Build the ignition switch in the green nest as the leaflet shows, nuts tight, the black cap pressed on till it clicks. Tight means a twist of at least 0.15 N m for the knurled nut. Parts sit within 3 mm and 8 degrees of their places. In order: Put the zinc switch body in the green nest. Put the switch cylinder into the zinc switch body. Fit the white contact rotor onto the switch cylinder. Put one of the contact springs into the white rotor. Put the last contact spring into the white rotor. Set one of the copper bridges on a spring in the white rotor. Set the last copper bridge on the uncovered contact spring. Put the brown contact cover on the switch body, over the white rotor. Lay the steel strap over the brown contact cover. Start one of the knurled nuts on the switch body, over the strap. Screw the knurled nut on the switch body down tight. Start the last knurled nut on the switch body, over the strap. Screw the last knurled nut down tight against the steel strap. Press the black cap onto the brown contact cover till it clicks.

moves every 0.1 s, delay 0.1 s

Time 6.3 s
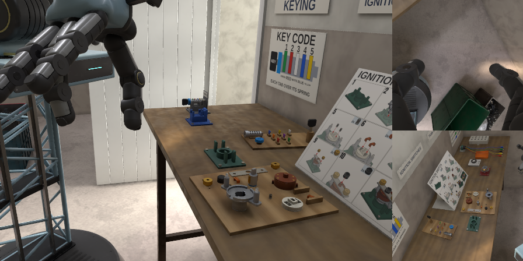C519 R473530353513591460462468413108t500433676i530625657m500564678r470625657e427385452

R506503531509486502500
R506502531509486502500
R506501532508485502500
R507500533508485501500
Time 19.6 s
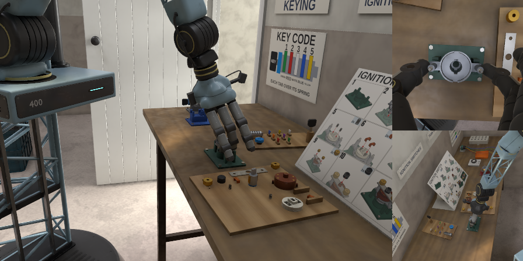C519 R524576459532594511530501405084t500443676i530594676m500549678r470599675e447410450

R500506500
R500504500
hold
R500500500
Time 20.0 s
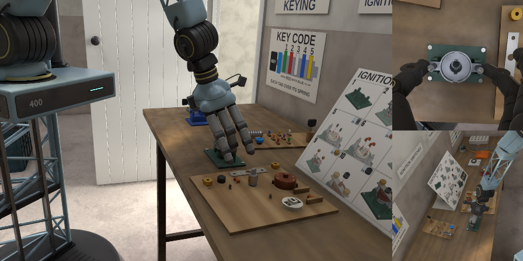C519 R524578459532594511530500405083t500442676i530594676m500549678r470599675e448411448

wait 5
Rt500507500m500490500
Rt500501500m500499500
Rt500499500m500501500
hold
Rt500499500m500501500
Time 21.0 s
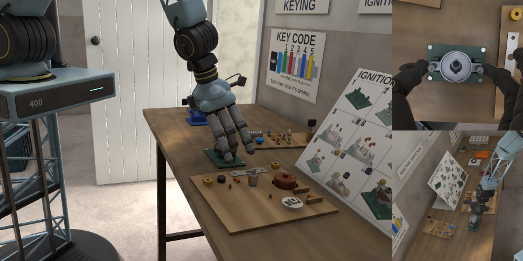C519 R524578459532594511530501405087t500441676i530594676m500551678r470599675e448411449

Rt500498500i500502499m500501500r500502499
Rt500495501m500504500
Rt500494501
Rt500494501i500508497m500504500r500506496
Rt500493500i500514492m500506500r500514491
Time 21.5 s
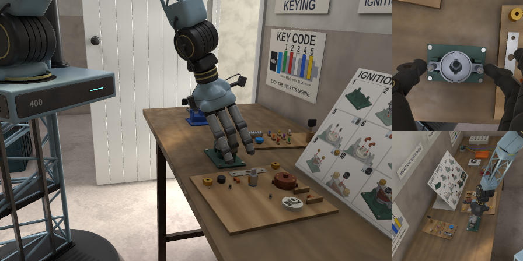C519 R524578459532594511530501405094t500437677i530596675m500554678r470601674e448411448

Rt500493499i500517490m500509500r500515490
Ri500516489m500508500r500516489
R500499500i500512492r500512491
R500497500i500509494r500508493
